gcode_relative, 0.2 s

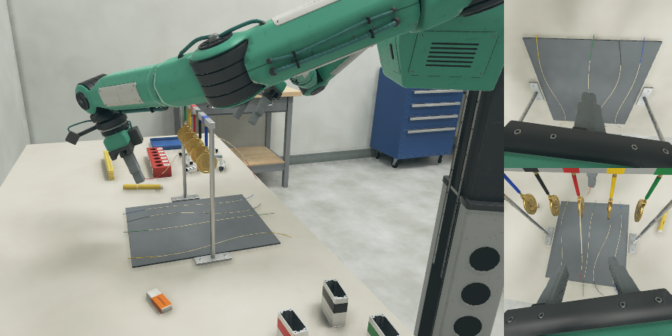R 461 -38 1119, 43 39 -81, 68 -73 1, 60. L 689 118 995, -32 -11 -94, 31 -95 0, 0. Base. Camera 313 949 1338, 12 -93 -34, -99 -14 2

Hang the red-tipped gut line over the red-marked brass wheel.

T1 G91 G1 X-0.7 Y-2.9 Z0.1 A1.2 B-0.9 C-0.7 S60.1
T2 G91 G1 X5.6 Y3.0 Z-17.0 A0.2 B-1.1 C0.0 S0.0
